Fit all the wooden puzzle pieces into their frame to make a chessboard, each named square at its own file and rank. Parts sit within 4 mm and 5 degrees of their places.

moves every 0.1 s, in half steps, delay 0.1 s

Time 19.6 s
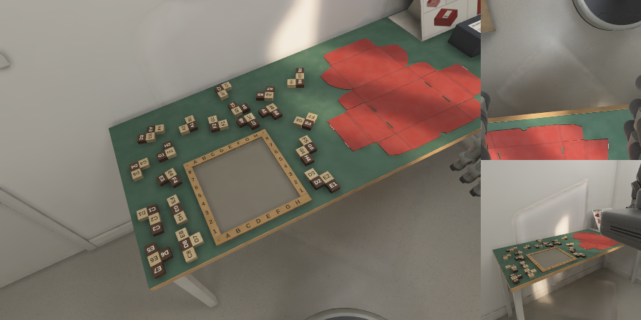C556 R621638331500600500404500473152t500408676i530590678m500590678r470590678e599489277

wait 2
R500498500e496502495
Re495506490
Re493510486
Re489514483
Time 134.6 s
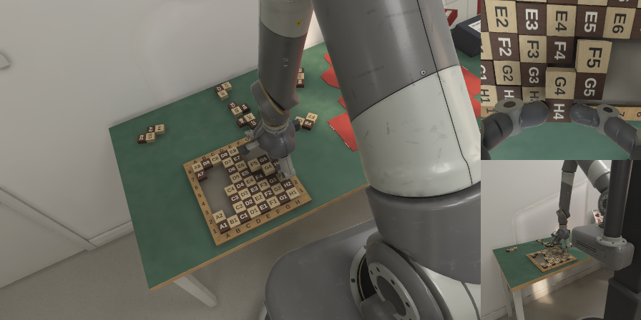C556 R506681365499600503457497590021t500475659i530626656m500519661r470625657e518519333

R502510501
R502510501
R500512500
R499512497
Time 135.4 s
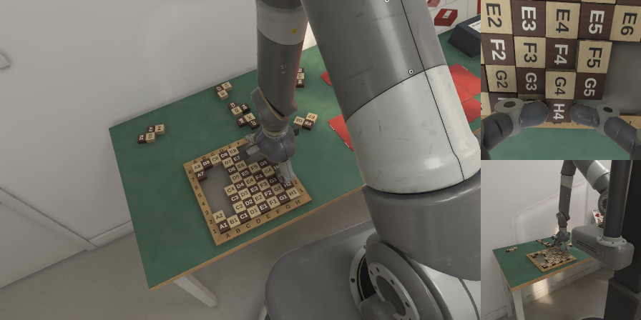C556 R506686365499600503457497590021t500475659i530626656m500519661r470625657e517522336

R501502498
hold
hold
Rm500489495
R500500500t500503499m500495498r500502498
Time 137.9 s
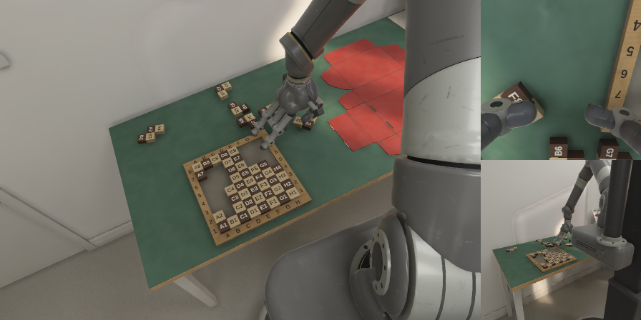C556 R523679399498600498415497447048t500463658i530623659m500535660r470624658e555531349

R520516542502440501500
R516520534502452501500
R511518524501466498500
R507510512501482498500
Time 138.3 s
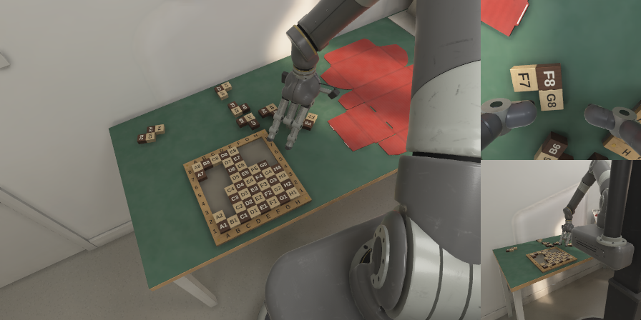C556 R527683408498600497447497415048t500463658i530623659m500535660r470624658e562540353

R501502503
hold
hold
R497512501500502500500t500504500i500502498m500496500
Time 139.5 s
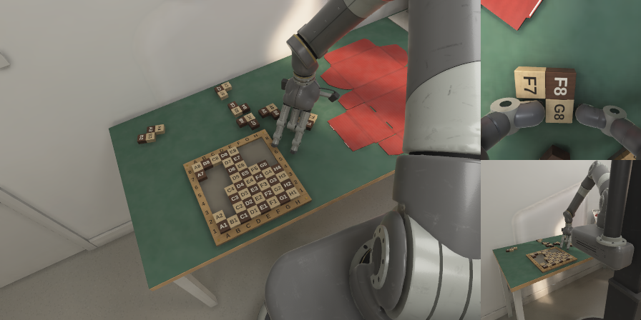C556 R527689410498600498453498412030t500472658i530622660m500525660r470624658e562545356

Rt500503500m500495500
Rt500504500m500495500
Rt500504500m500495500
Rt500500499m500498499
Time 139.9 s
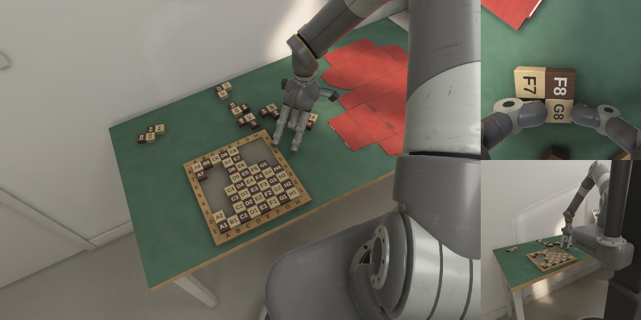C556 R527689410498600498453498412022t500474658i530622660m500520660r470624658e562545356

Rt500503497i500501499m500494496r500498501
Rt500505496i500496503m500490494r500494505
Rt500506496i500493506m500489494r500491507
Ri500503498r500503498
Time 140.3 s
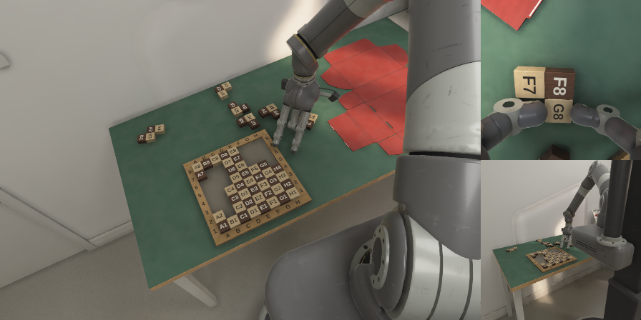C556 R527689410498600498453498412022t500474658i530619662m500519660r470619662e562545356

Ri500503498r500503498
Rr500503498
Ri500503498r500502498
Rr500502498
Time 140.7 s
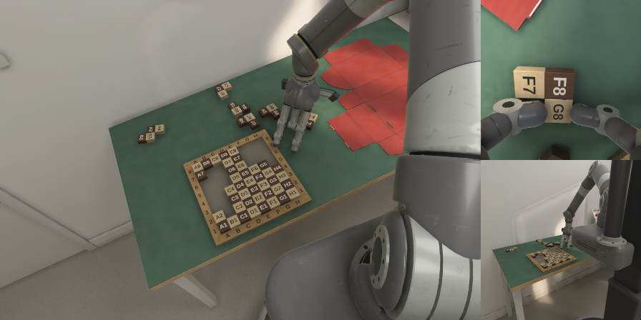C556 R528689410498600498453497412022t500474658i530619662m500519660r470618663e562545356

hold
hold
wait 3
R500490500i500505495r500506495
R500478500
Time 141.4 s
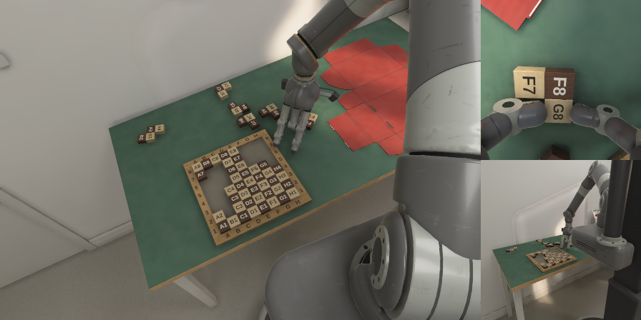C556 R527689410498600498453497412022t500474658i530619662m500519660r470617664e562545356

R500466500i500505495
R497460498500502500500r500505495
R478460490500510500500r500505495
R458464480500520500500r500505495
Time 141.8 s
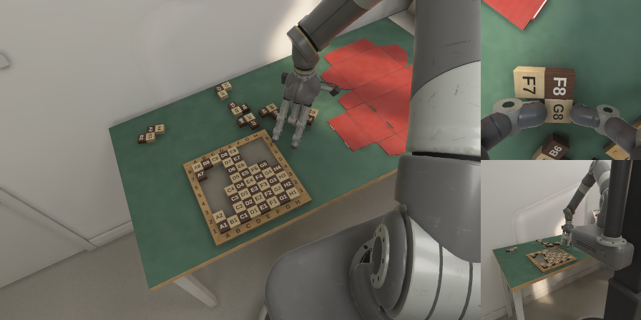C556 R527682410498600498453498412022t500474658i530619662m500519660r470623659e562540353

R443474470500526500500
R435484467500530500500
R432492465501532498500
R430496464501532498500
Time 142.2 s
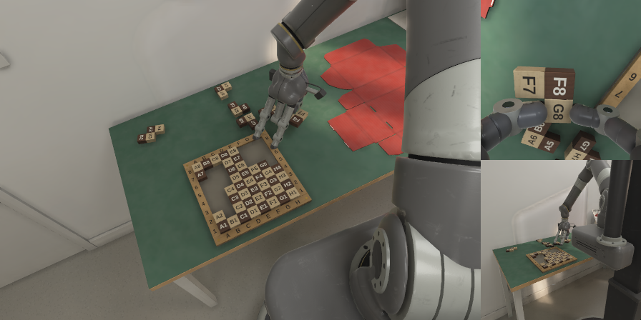C556 R518677405498600499439498421022t500474658i530619662m500519660r470624658e554533350

R432496465502530501500
R435500465502530501500
R435506465500532500500
R432512465500530500500
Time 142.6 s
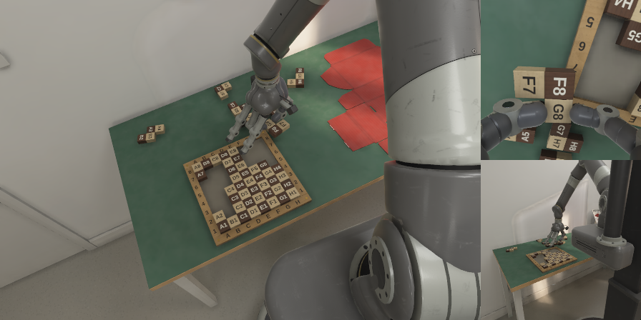C556 R501676396498600501420499441022t500474658i530619662m500519660r470624657e541530348

R444516473503526499500
R459514478503526499500
R477508487499548502500
R495502497499576502500
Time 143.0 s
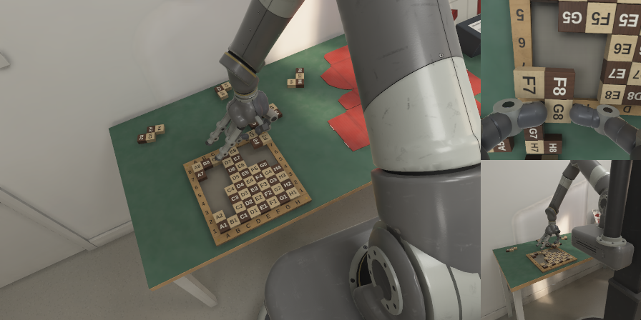C556 R488679389499600503408500460022t500474658i530619662m500519660r470624657e529530346

R500500500499590502500
R498500499499590502500
R500500500499590502500
R502498501501590503500
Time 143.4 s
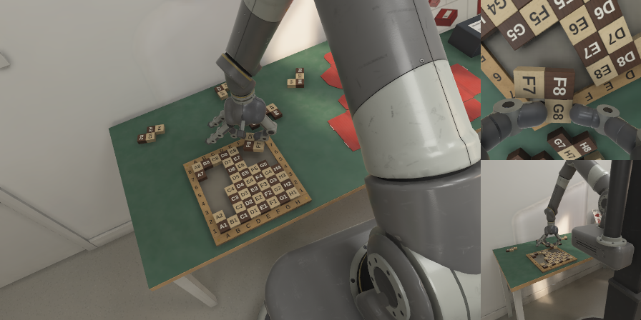C556 R487680389499600502403499524022t500474658i530619662m500519660r470624657e522529343

R500498500501590503500
R500500500499584502500
R500506500499562502500
R501510498499538502500
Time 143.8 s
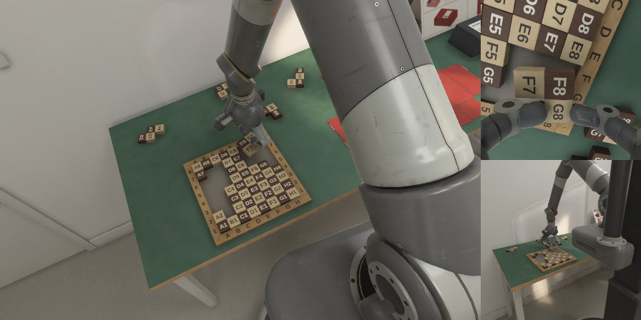C556 R487680389499600502441498581022t500474658i530619662m500519660r470624657e515528340

R501506498500518500500
hold
hold
hold
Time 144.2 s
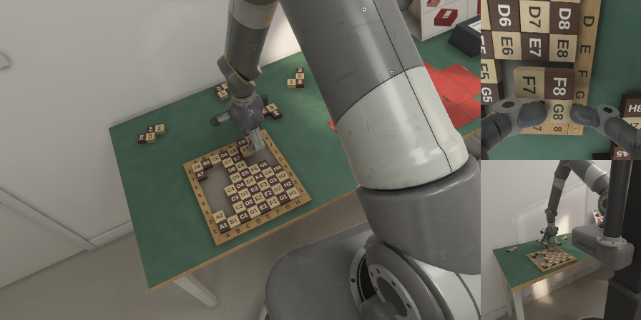C556 R487681389499600502457498590022t500474658i530619662m500519660r470624657e513529340

R500502500500500500500
R498506499
R497508501
R497510501
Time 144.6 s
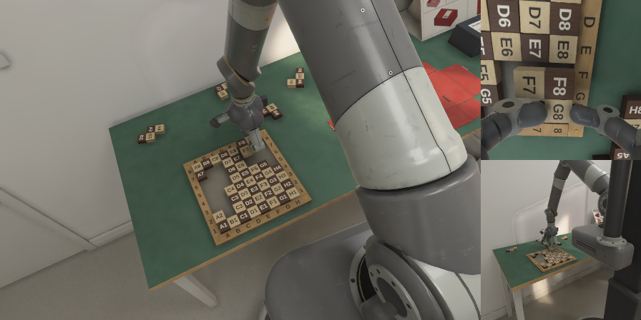C556 R487682389499600502457498590022t500474658i530619662m500519660r470624657e512529340

R500510500502502501500
R501510498
R501510498
R500512500
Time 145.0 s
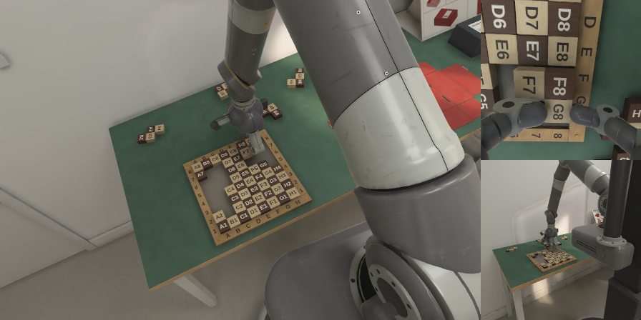C556 R487684389499600503458497591022t500474658i530619662m500519660r470624657e512531341

R499512502
R500510500
R500510500
R497506501
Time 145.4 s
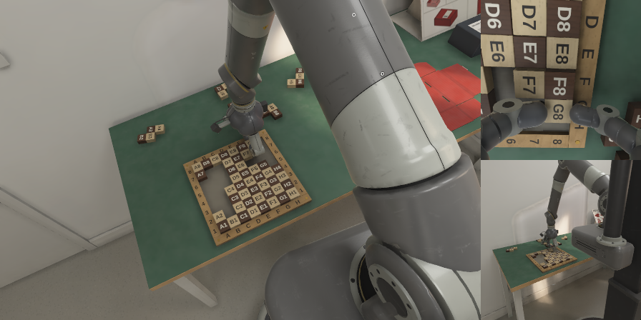C556 R487687389499600503458497591022t500474658i530619662m500519660r470624657e511532342

R494502501
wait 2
R500500500
hold
Rt500505497i500504496m500492496r500503497
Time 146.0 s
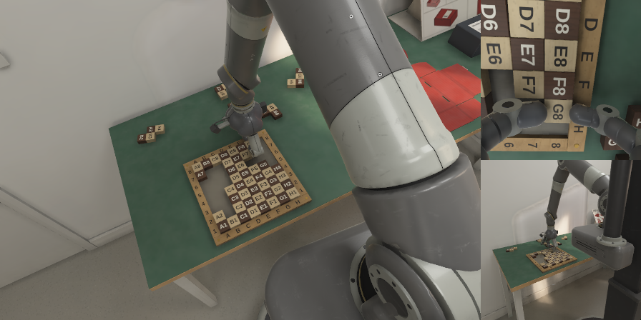C556 R486687389499600503458497591022t500474658i530619662m500519660r470624657e510533342

Rt500502499i500502499m500497499r500501499
R500502500t500499500i500501500m500501500r500501500
Rt500498500m500502500
R500498500t500496500m500504500r500501499
R500484500t500492500i500501499m500510500
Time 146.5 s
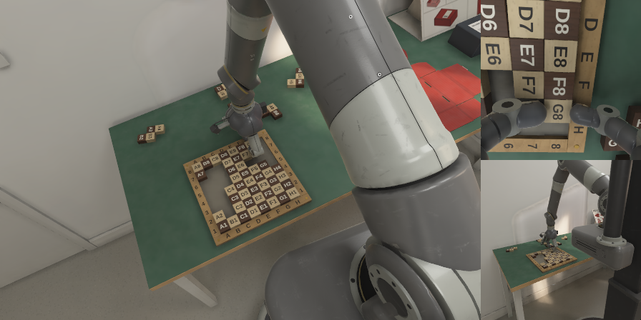C556 R486688389499600503458497591024t500473658i530620662m500520660r470624657e510534342

R502468501500498500500t500490501i500504497m500514500
R501466506500486500500t500493501i500505496m500511500
R501472513498472499500
R505480522498456499500t500499500i500503497
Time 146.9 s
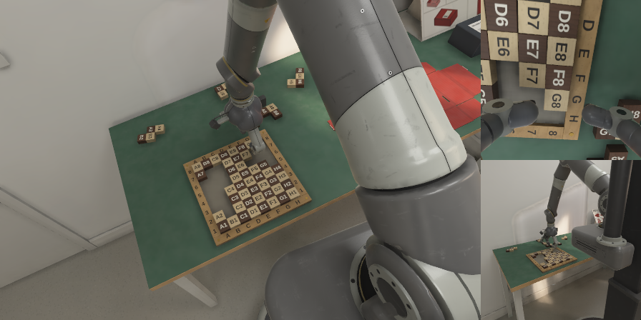C556 R486682390499600503451497587045t500464658i530623659m500533660r470625657e512530340

R506488528499444502500
R506494530500440500500
R505498529500440500500i500504496
R503500528500440500500
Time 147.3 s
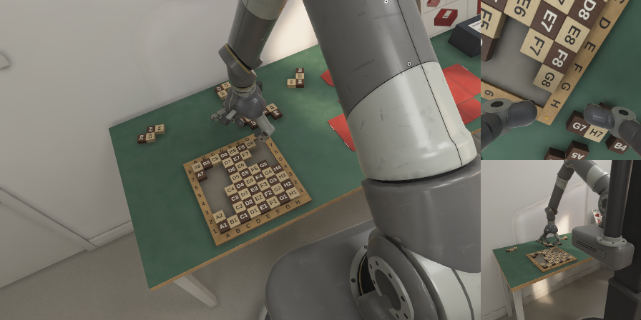C556 R487679396498600502419497558047t500464658i530622660m500534660r470625657e519530344

R506502530500440500500
R506502530500440500500
R505500529500440500500
R505502529500440500500
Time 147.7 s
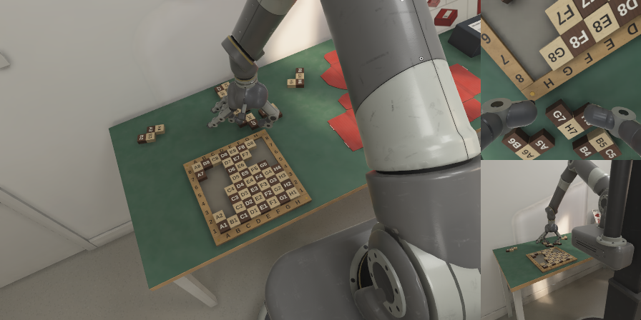C556 R488679403497600500401497514047t500464658i530622660m500534660r470625657e527535349

R505506529500442500500
R504512527500444500500
R504516524500450500500
R504518519500462500500
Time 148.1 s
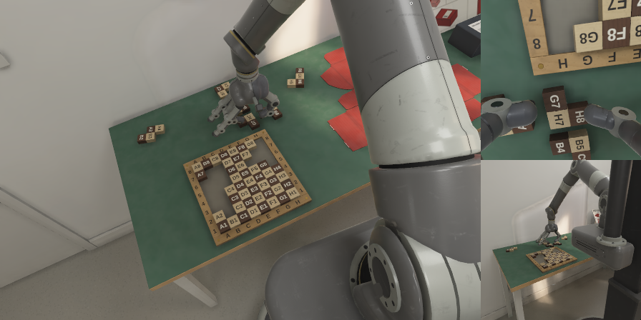C556 R489681409498600499405498470047t500464658i530622660m500534660r470625657e532540354

R502516516502472501500
R502510508502486501500
R500504500500496500500
hold
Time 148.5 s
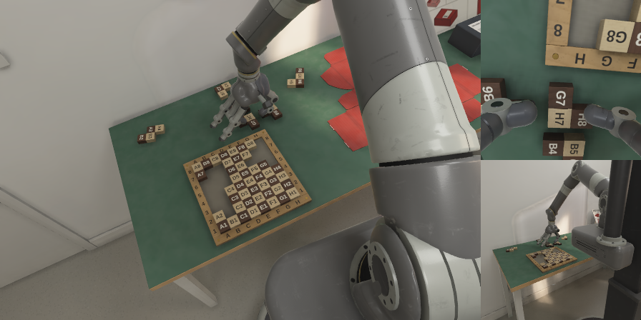C556 R490684411498600499412497453047t500464658i530622660m500534660r470625657e534545357

hold
R497510501500502500500t500503500i500503497m500496500
R496522502t500504500m500495500
R499524502502502501500m500495500
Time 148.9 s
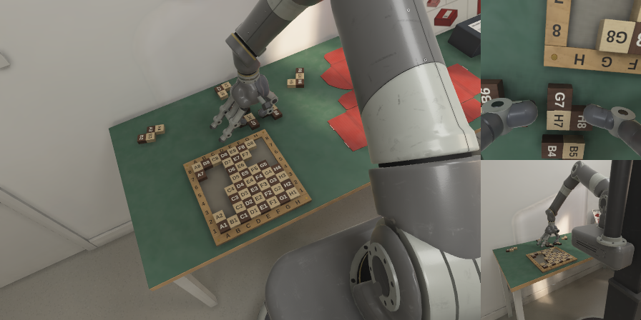C556 R489686411498600498411497454044t500465658i530621660m500532660r470625657e534546357

R500518500t500506500m500495500
R501510498t500506500m500495500
Rm500495500
Rt500504500m500495500
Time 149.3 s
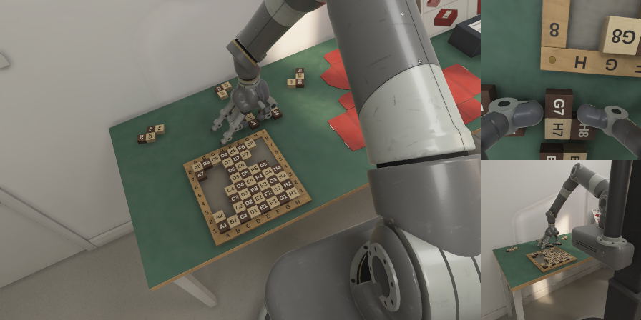C556 R489689411497600499411497454032t500471658i530621660m500526660r470625657e533549358

Rm500495500
Rt500503499m500495500
Rt500504499m500495500
Rm500495500
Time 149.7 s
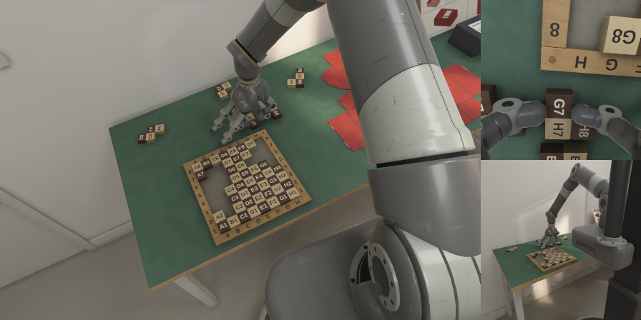C556 R489689411497600499411497454023t500474658i530621660m500520660r470625657e533549358

Rt500499500m500499500
Rt500501499i500503497m500496498r500498502
R502500501t500504497i500499501m500492495r500494505
R502490501t500506496i500495504m500489494r500493506
R500478500t500506497i500493506m500490495r500493506
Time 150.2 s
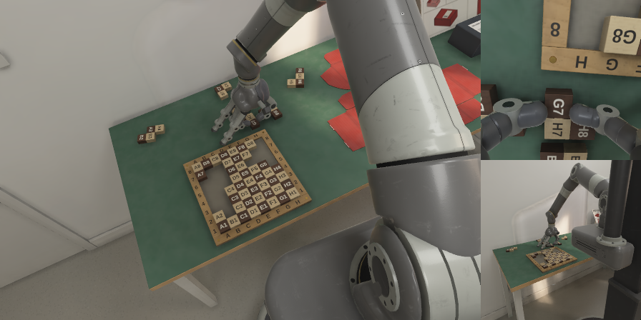C556 R489689411497600499411497454022t500474658i530619662m500519660r470621660e533548358

R498466499t500508497i500492506m500489495r500492506
R499460494498502499500i500493505r500492506
R502460475500512500500i500495503r500492506
R503464452500522500500r500492505
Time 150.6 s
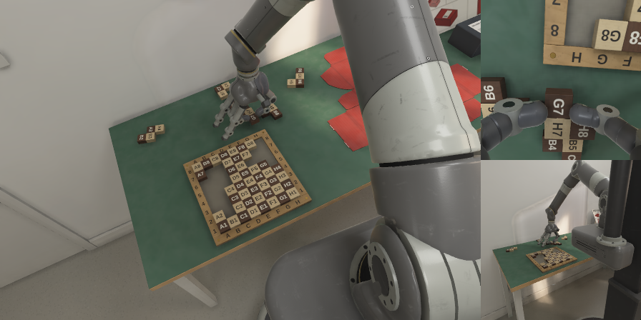C556 R489681411497600499410497456021t500474658i530608670m500519660r470612667e534544356

R502474435501530498500
R503486426501534498500
R506500425501534498500i500505497m500488494r500495503
R506508428501534498500r500494503
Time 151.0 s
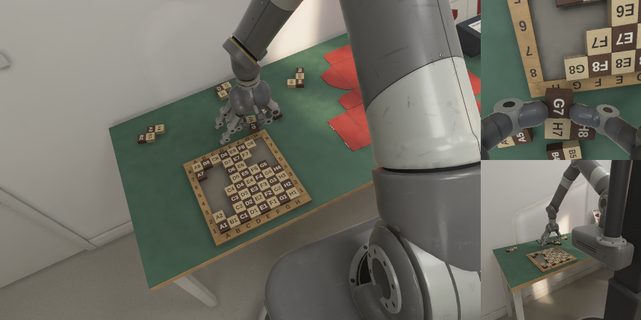C556 R490677396498600501402498478021t500475658i530603674m500519660r470605671e532532348

R503514437500530500500
R502514449500528500500
R502508471498550499500r500496501
R501502491497574501500
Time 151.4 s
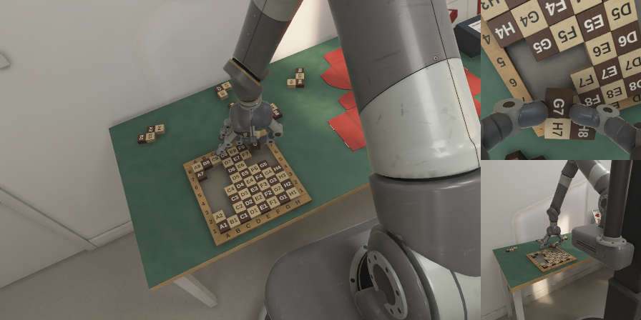C556 R491679384499600502400499500021t500474658i530608671m500519660r470599674e526526342

R497500501499582502500r500496502
R499500502499584502500
R500498500499586502500
R500500500499582502500
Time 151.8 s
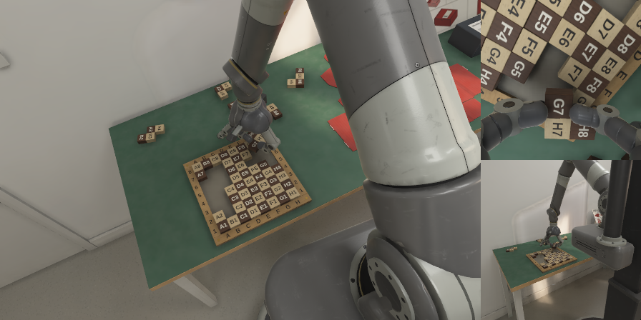C556 R491680383499600502424498565021t500474658i530608670m500519660r470595676e519525340

R500506500499562502500
R500510500500538500500
R500508500502516501500
R500502500502504501500
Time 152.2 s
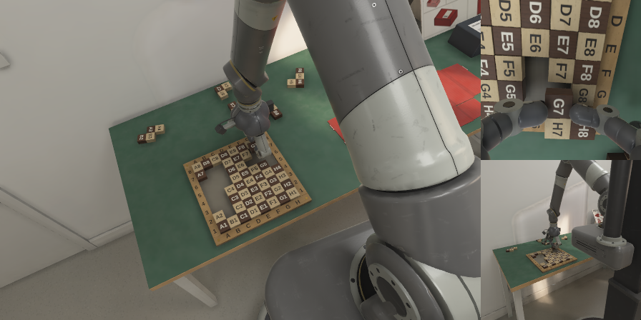C556 R491681383499600502457498590021t500474658i530608670m500519660r470594677e514526338

hold
hold
hold
R498504499497500498500
R498508499496500495500
